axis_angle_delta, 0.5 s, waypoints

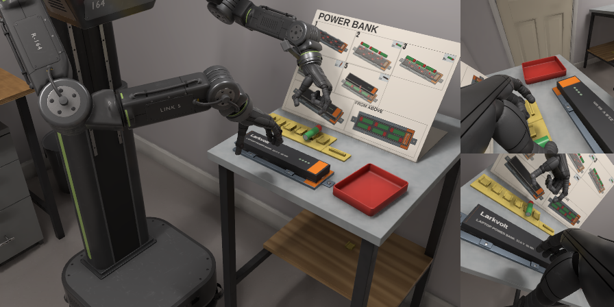R 449 84 98, -1 0 -100, 28 96 0, 78, tips 12 -6 105, 18 84 105, 3 85 105, -10 85 102, -24 84 88. L 446 296 101, 1 -53 -85, -100 -2 0, 40, tips 13 -4 97, 13 -75 98, 5 -36 63, -8 -34 56, -18 -32 50. Base. Camera 1063 -642 708, -57 60 -56, 73 68 -2

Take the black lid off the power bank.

right position: 0.7 9.6 -3.2; rotation: 0.02 -0.02 1.00 17.0; gripper: 7.8; thumb: 0.0 0.0 0.0; index: 0.0 0.0 0.0; middle: 0.0 -0.1 0.0; ring: 0.0 0.0 0.0; little: 0.0 0.0 0.0
left position: 0.0 0.0 0.0; rotation: -0.14 0.96 -0.25 0.1; gripper: 4.1; thumb: 0.0 0.1 0.1; index: 0.0 0.0 0.0; middle: -0.1 0.0 0.0; ring: 0.0 0.0 0.0; little: 0.0 0.0 0.0
